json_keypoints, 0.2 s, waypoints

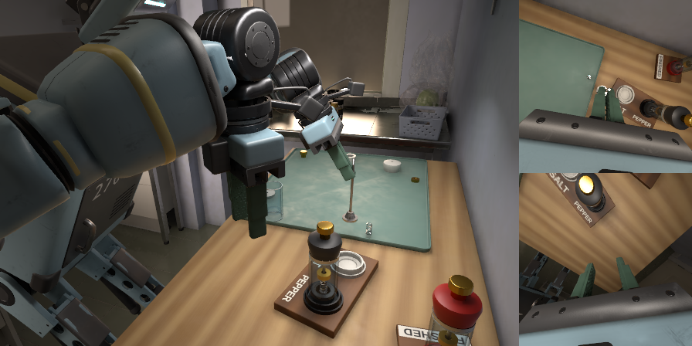R 472 -254 1040, 0 0 -100, 65 -76 0, 39. L 602 10 993, 50 -5 -87, -11 -99 0, 4. Base. Camera 579 -619 1272, -22 89 -41, 98 21 -5
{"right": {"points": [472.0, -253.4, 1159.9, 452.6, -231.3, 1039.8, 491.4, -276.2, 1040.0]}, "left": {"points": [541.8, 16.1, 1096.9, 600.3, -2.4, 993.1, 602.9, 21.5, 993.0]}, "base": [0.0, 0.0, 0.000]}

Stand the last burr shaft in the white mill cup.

{"right": {"points": [471.9, -253.4, 1159.9, 452.5, -231.2, 1039.9, 491.4, -276.1, 1040.0]}, "left": {"points": [527.7, -32.9, 1092.9, 585.6, -51.9, 989.1, 588.6, -32.1, 989.0]}, "base": [0.0, 0.1, 0.000]}
